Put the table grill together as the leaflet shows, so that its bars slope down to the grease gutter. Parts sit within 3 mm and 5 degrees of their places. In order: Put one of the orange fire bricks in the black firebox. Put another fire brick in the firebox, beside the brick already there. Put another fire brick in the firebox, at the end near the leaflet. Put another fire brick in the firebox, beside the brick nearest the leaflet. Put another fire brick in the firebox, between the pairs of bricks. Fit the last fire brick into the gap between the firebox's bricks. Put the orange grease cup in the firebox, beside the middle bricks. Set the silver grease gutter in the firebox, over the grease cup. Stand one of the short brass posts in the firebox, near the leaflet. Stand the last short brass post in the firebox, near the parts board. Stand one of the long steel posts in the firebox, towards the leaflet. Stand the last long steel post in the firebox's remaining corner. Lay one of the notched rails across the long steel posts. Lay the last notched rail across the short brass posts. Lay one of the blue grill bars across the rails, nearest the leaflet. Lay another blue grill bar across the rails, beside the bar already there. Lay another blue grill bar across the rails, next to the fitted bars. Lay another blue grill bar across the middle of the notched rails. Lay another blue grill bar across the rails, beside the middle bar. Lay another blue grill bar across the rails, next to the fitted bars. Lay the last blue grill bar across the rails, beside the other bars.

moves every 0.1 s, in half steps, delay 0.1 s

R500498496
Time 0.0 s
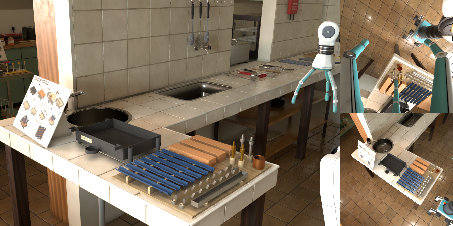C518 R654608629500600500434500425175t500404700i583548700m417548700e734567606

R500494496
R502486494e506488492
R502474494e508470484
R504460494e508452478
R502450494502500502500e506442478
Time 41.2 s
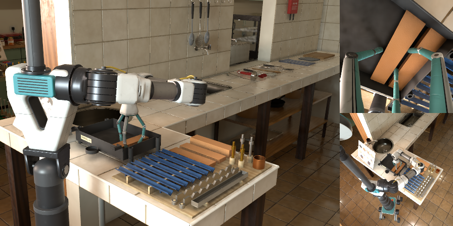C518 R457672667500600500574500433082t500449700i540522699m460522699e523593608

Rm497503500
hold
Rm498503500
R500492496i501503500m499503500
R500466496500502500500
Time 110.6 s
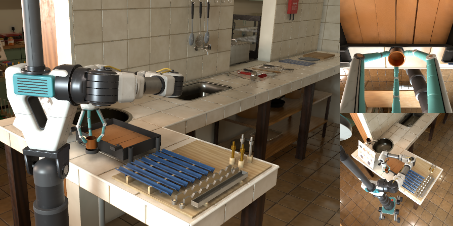C518 R417662652500600500531500405046t500472699i525515699m473515699e502591630

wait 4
R500498498
hold
hold
hold
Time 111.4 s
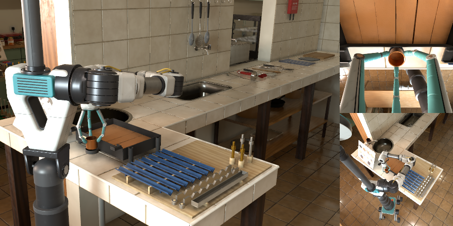C518 R417662652500600500531500405046t500472698i525515699m473516699e502591630

hold
R498504500
R498510502498500498500
R498516502
R496516500
hold
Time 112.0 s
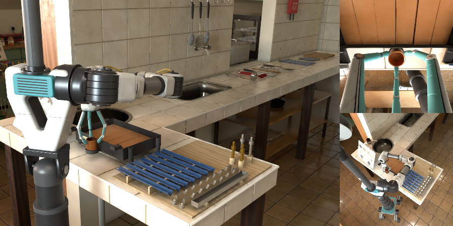C518 R417664653501600499531499405046t500472698i525515699m473516699e502592630

hold
hold
hold
R498504498
R498508498
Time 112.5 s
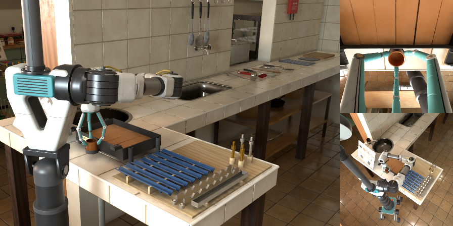C518 R417665653501600499531499405046t500472698i525515699m473516699e501593630

R498508498
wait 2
Rt500508498i487492496m513493496
R498500500t500503500i496497499m504497499
Rt500499500i501500500m499500500
Rt500499500i501501500m499501500
Rt500498500i501501500m499501500
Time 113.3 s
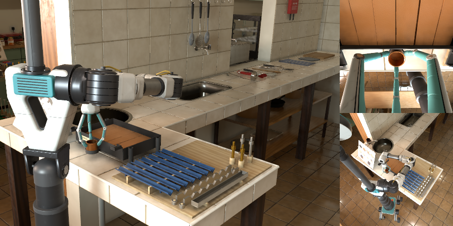C518 R417666653501600499531499405049t500471699i527516699m472516699e501593630

Rt500498500i502501500m498501500
Rt500495500i504502500m496502500
Rt500495500i504502500
Rt500496500i503502500m498501500
hold
